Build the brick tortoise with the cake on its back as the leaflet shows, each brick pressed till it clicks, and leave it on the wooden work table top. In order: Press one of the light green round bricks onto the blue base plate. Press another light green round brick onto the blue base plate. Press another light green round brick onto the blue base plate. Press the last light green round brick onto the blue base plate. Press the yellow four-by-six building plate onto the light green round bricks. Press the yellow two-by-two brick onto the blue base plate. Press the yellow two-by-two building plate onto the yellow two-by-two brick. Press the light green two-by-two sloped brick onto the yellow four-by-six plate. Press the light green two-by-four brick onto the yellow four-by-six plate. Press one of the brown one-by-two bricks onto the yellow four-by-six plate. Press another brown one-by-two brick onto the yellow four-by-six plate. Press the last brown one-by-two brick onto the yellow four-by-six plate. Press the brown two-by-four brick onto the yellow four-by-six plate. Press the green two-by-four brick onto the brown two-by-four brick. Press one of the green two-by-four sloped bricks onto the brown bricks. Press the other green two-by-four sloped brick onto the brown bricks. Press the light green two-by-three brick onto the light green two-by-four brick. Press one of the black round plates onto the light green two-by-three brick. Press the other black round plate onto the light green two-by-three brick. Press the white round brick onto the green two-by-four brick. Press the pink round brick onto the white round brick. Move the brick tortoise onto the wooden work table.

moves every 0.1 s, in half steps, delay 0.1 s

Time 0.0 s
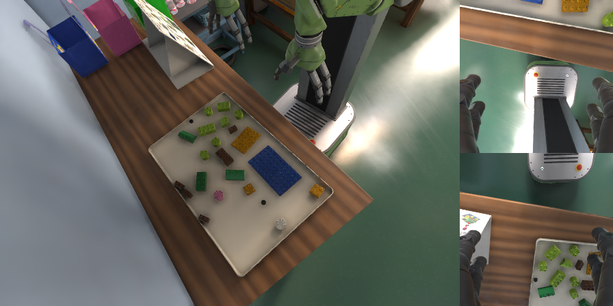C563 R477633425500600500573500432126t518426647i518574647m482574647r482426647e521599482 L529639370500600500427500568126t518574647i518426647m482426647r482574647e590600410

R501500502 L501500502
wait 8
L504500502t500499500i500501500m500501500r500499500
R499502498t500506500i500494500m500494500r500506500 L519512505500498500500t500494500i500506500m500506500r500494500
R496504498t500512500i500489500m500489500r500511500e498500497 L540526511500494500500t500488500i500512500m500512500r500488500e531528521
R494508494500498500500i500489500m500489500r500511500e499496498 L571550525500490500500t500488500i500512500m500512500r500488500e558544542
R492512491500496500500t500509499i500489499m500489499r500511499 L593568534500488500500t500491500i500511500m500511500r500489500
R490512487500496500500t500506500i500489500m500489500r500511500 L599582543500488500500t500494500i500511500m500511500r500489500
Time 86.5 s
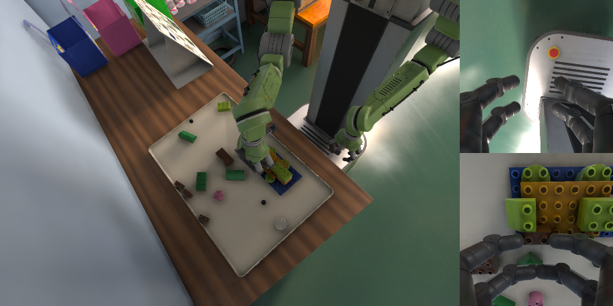C563 R490676325494600496565500424025t519480630i518521630m482506627r482493627e514633400 L579739359500600500428500570040t518528646i518472646m482472646r482528646e632633393

hold
hold
R500506503t500504499i500494499m500498499r500502499
R501496502t500500501i500499500m500499500r500501500
R501492502t500499500i500501500m500501500r500499500
R500486503t500498500i500502500m500502500r500498500
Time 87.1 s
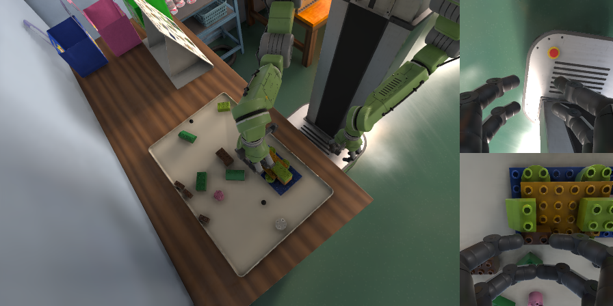C563 R490675325495600496565501424026t519479631i518521630m482506628r482493628e514633400 L579739359500600500428500570040t518528646i518472646m482472646r482528646e632633393

R500476503t500497499i500503500m500503500r500497500
R500472503t500497500i500505500m500510501r500490501
R501480502t499500500i500503500m500512502r500488502
Ri500500501m500511502r500490502
R500498500i500497501m500507502r500494502
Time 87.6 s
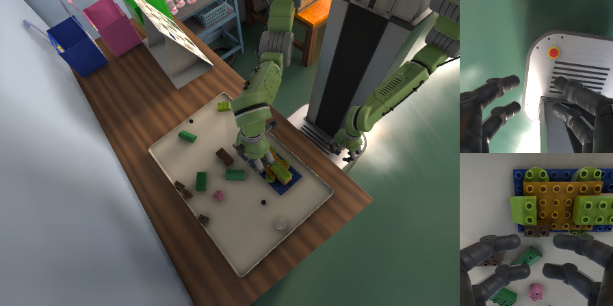C563 R490671326494600496565500424032t518477630i518525630m482518629r482482629e514631399 L579739359500600500428500570040t518528646i518472646m482472646r482528646e632633393

Rt500501500i500496500
Rr500498501
hold
Rm500501500 B500501501
B503506510
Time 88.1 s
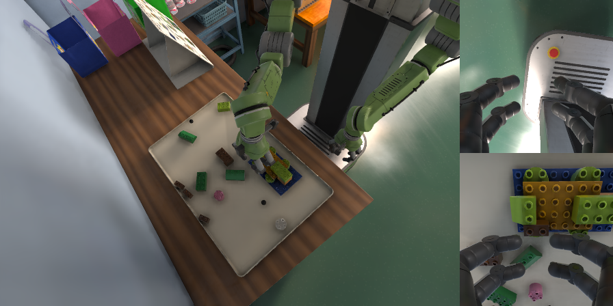C563 R490671325494600496565500424027t518478630i518522630m482521631r482479630e514631399 L579739359500600500428500570040t518528646i518472646m482472646r482528646e632633393

B507517526
B512529543
B515538556
B517543564
B517544565
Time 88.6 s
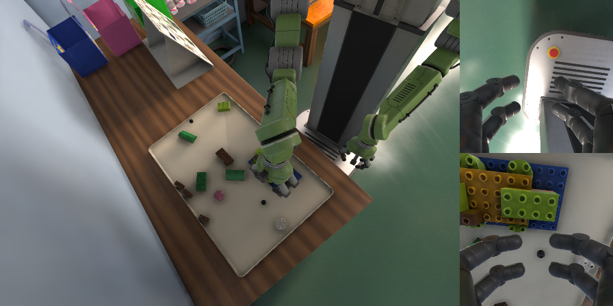C563 R511671298495600495576500435027t518478630i518521630m482522631r482479630e523631374 L593739345500600500418500557040t518528646i518472646m482472646r482528646e640633388

B515540560
B512532548
B508520531
B503508513
hold
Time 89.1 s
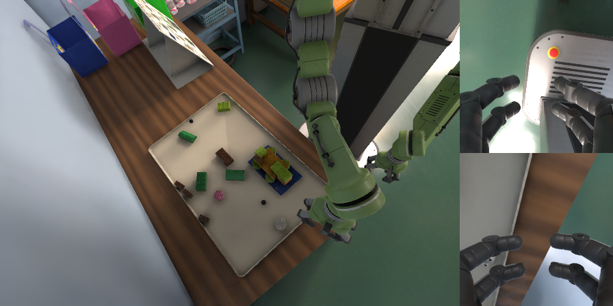C563 R535671275495600495585501447027t518478630i518521630m482522631r482479630e534631353 L609739334499600501411499545040t518528646i518472646m482472646r482528646e650633383

hold
hold
hold
hold
hold
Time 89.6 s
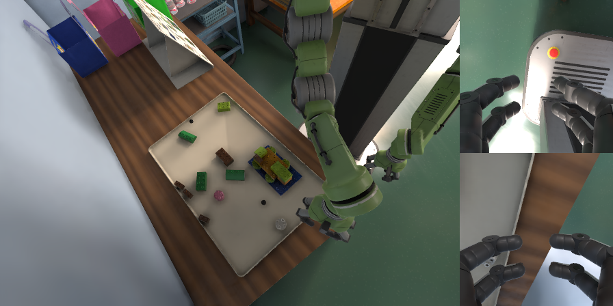C563 R534671276496600494585501447027t518478630i518521630m482522631r482479630e534631353 L608739335500600500411500545040t518528646i518472646m482472646r482528646e649633384

hold
hold
R476500499
R448502494498500501500
R413502491
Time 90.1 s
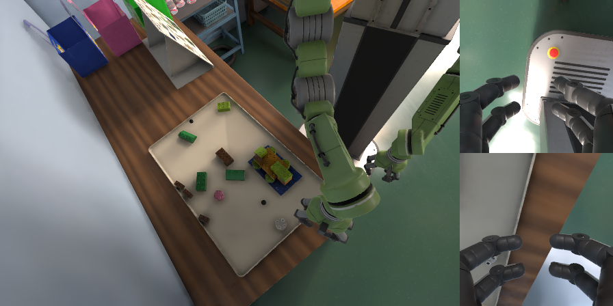C563 R529671275496600494585500447027t518478630i518521630m482522631r482479630e532631353 L608739335500600500411500545040t518528646i518472646m482472646r482528646e649633384

R386502493496500501500
R373502498496500501500
R371504505497500503500
R371502511497500503500
R374502517495500504500
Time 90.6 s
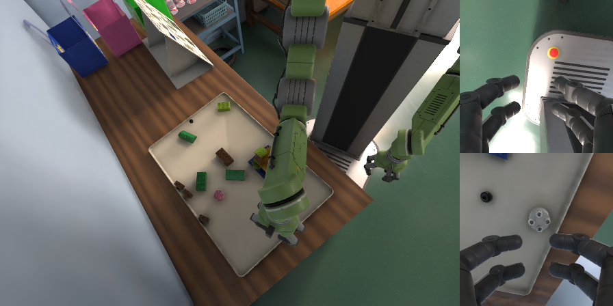C563 R497672275495600492585500447027t518478630i518521630m482522631r482479630e520630352 L608739335500600500411500545040t518528646i518472646m482472646r482528646e649633384

R375502525
R377502531497500503500
R378502539497500503500
R380500544497500503500
R382500550497500503500
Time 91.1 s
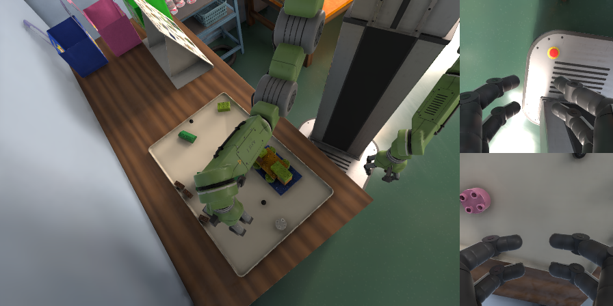C563 R461673284493599488585500447027t518478630i518521630m482522631r482479630e507629354 L608739335500600500411500545040t518528646i518472646m482472646r482528646e649633384

R386502555496500501500
R389502562497500503500
R391502568497500503500
R395502573497500503500
R402502574497500503500
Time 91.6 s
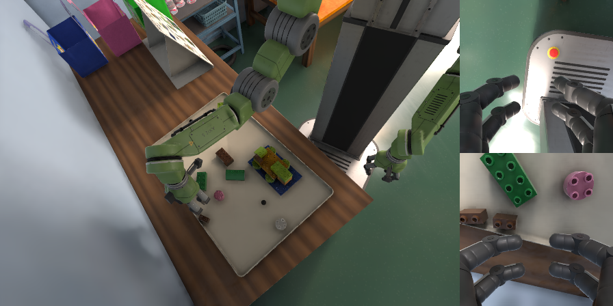C563 R435674299492599486585499448027t518478630i518521630m482522631r482479630e494627360 L608739335500600500411500545040t518528646i518472646m482472646r482528646e649633384

R424500564497500503500
R450500547
R475500525
hold
hold
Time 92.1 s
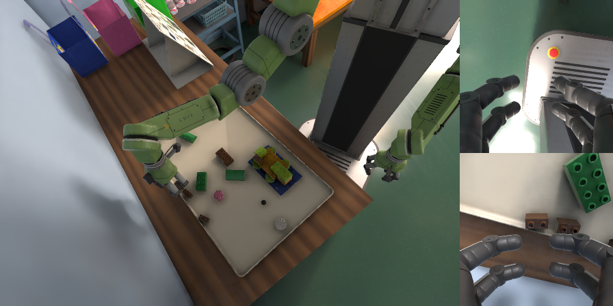C563 R422674309491598484585499448027t518478630i518521630m482522631r482479630e488626364 L608739335500600500411500545040t518528646i518472646m482472646r482528646e649633384

hold
hold
hold
R503496501
R504496500
hold
